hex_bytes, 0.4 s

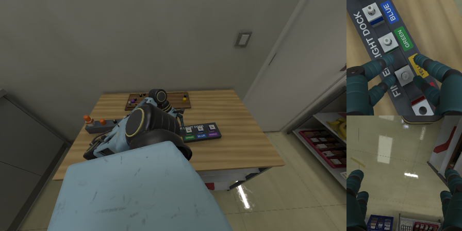R 396 344 -157, 0 100 0, -27 0 96, 112, tips 19 -66 131, 19 66 131, -19 66 131, -19 -66 131. L 28 522 389, 46 88 -16, -33 0 -94, 26, tips 19 21 131, 19 -21 131, -19 -21 131, -19 22 131. Base. Head 74 47. Camera 618, 0 73 68, 100 0 0

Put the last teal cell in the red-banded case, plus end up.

8008008008008008000008008008008008008008008008008008008005CB68146D97C7F854EC51800800800800800800800800800800800800800800800800800
